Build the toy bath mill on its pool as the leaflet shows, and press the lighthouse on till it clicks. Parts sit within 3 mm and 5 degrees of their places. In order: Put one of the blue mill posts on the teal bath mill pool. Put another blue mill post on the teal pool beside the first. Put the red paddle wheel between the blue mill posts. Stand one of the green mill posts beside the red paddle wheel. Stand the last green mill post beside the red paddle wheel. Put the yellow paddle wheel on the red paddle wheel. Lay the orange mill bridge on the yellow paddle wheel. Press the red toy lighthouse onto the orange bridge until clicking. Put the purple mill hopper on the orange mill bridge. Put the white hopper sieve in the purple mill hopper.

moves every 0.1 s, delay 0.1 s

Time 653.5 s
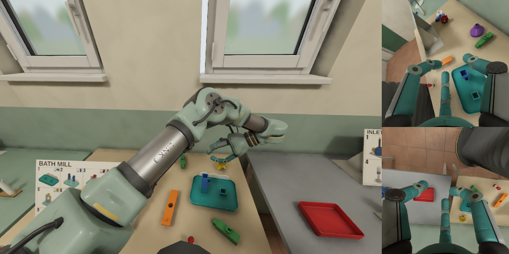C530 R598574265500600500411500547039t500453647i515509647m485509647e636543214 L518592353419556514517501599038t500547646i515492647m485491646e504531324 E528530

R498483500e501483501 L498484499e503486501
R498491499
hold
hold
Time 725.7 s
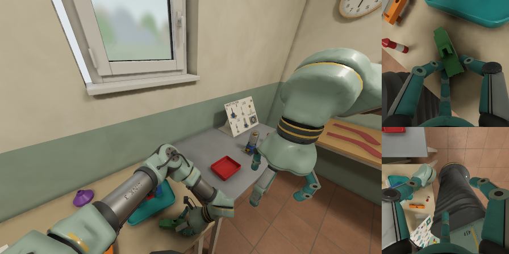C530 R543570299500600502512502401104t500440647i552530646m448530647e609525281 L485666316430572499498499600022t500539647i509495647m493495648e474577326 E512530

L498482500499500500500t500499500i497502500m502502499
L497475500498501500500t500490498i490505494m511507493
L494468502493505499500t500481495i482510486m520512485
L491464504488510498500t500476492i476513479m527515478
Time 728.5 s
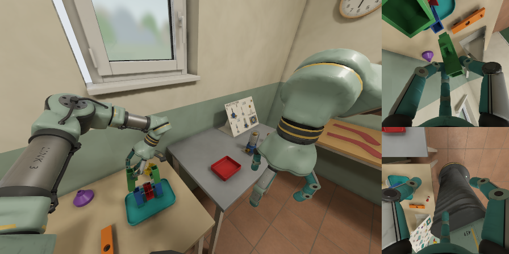C530 R544570299500600502512502401104t500440647i552530646m448530647e610525281 L431613347444575465553500415017t500538646i506498646m496497646e417536325 E512530

L500504498500501500500
hold
hold
hold
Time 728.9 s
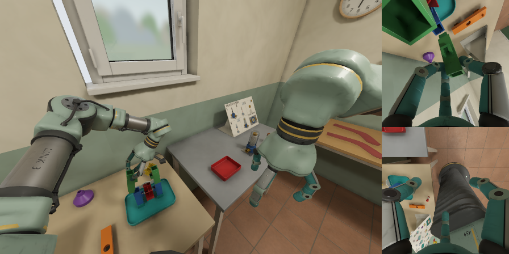C530 R543570299500600502512502401104t500440647i552530646m448530647e610525281 L430614347443575466552500414017t500538646i506498646m496497646e417537325 E512530

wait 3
L501499499
L502498498
hold
hold
L500499499
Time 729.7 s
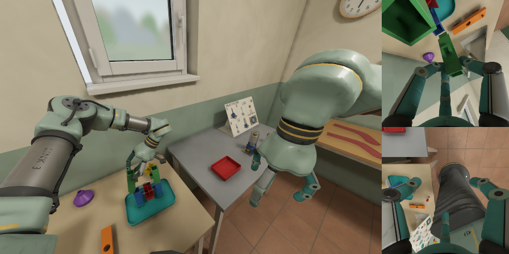C530 R543570299500600502512502401104t500440647i552530646m448530647e610525281 L431614347443575466552500415017t500538646i506498646m496497646e417536326 E512530

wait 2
L500496499
L500492498501500500500
L500488498503499497500
L499487498506499495500
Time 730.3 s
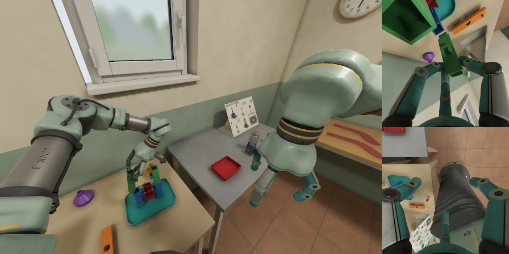C530 R544570299500600502512502401104t500440647i552530646m448530647e610525281 L431613347443575466552500414017t500538646i506498646m496497646e417536325 E512530

L499489499507498493500
L499494499508499493500
L499501499507499494500
L500506499505499495500
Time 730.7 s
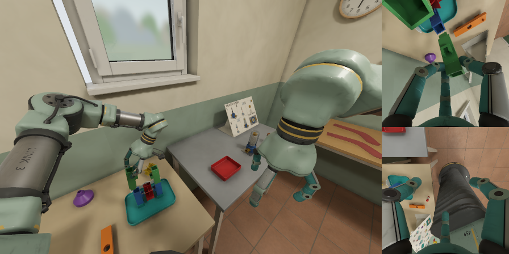C530 R543570299500600502512502401104t500440647i552530646m448530647e610525281 L431610347450581471553503416017t500538646i506498646m496497646e411534322 E512530

L500507499
L501506499
hold
L500501498
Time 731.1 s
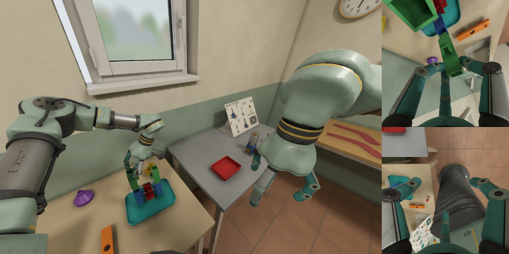C530 R544570299500600502512502401104t500440647i552530646m448530647e610525281 L431613347453585474554505416017t500538646i506498646m496497646e407536321 E512530

L500499498501500500500
hold
hold
hold
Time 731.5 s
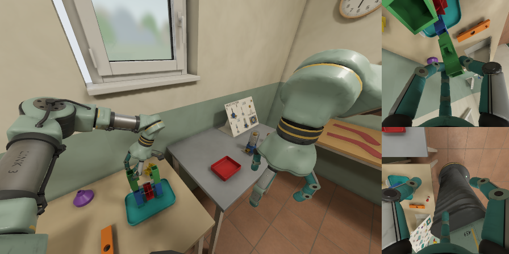C530 R544570299500600502512502401104t500440647i552530646m448530647e610525281 L431613347453585475554505416017t500538646i506498646m496497646e407536321 E512530

L500500499
L500501499
L500503499
L500504499
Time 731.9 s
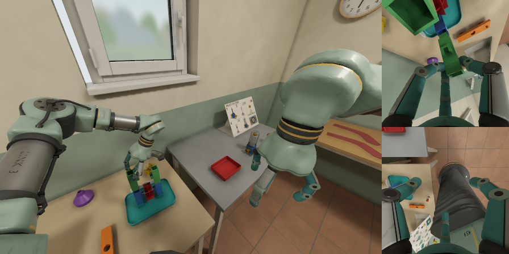C530 R544570299500600502512502401104t500440647i552530646m448530647e610525281 L431614347453585475554505416017t500538646i506498646m496497646e407536321 E512530

L500506499
L500507499
L500508499
L501509499
